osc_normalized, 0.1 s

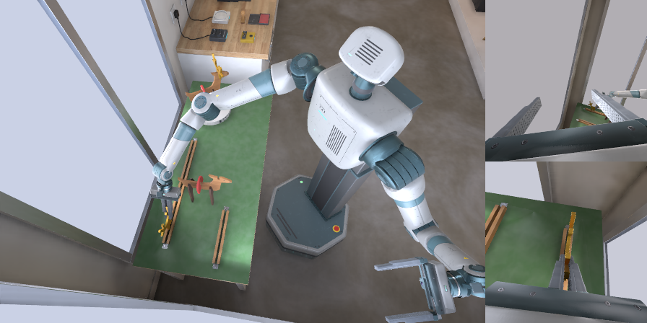R 803 -201 69, 31 39 -87, 79 -62 1, 9. L 301 499 466, 92 -39 -7, -34 -88 34, 128. Base. Camera 649 359 1340, -21 -44 -87, -87 49 -4

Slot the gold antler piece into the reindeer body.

[-0.002, -0.002, 0.138, 0.000, 0.000, 0.000, 1.00, 0.000, 0.000, 0.000, 0.000, 0.000, 0.000, -1.00, 0.000, 0.000, 0.000]
